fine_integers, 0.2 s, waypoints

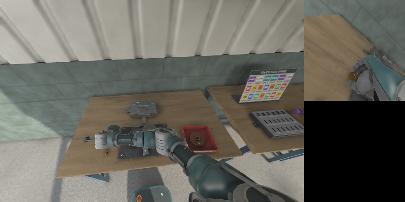R 484 214 866, 4 -1 -100, 100 -6 4, 24, tips 15 25 124, 22 63 125, 4 63 125, -12 57 122, -28 59 110. Base. Head -8 47. Camera 132 -10 1569, 67 -10 -73, -14 -99 0
48425,21369,86571,22608,21310,300,2363,1464,2458,12404,2191,6325,12545,404,6316,12544,-1211,5712,12191,-2768,5931,10962,0,0,0,-1408,8188

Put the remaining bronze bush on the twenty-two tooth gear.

48092,17873,90306,22620,21325,276,872,1629,4374,11834,2081,5065,12145,447,5428,12246,-1209,5554,12183,-2762,5845,10961,12,-4,0,-1402,8187
